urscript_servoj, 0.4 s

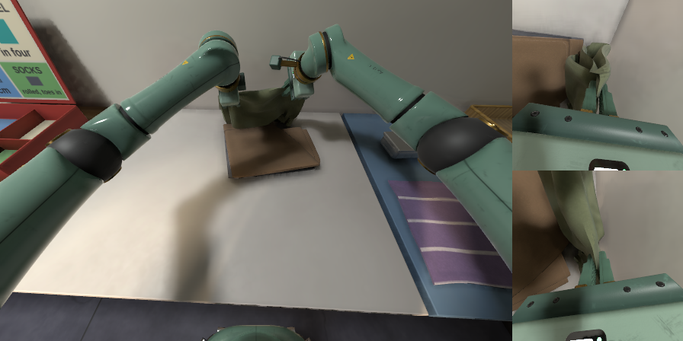R joints 95 18 -65 64 -145 74 -82, 780 -95 167, 65 25 -72, 71 15 69, 8. L joints 90 12 -61 73 63 -98 -2, 746 73 165, 69 0 -72, 72 13 69, 7. Torso joints 199. Base. Head 0 50. Camera 208 0 447, 64 0 -77, 0 -100 0
servoj([1.6552, 0.3108, -1.1414, 1.1118, -2.5335, 1.2990, -1.4273]) # right
rq_move(237) # right
servoj([1.5791, 0.2012, -1.0715, 1.2693, 1.1018, -1.7097, -0.0404]) # left
rq_move(238) # left
set_torso([0.199])
set_base([0.000, 0.000, 0.0000])
set_head([0.0004, 0.8702])

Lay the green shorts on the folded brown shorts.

servoj([1.6424, 0.3545, -1.1529, 1.2008, -2.5433, 1.3321, -1.3914]) # right
rq_move(245) # right
servoj([1.5602, 0.2167, -1.0678, 1.3351, 1.1307, -1.7647, 0.0084]) # left
rq_move(246) # left
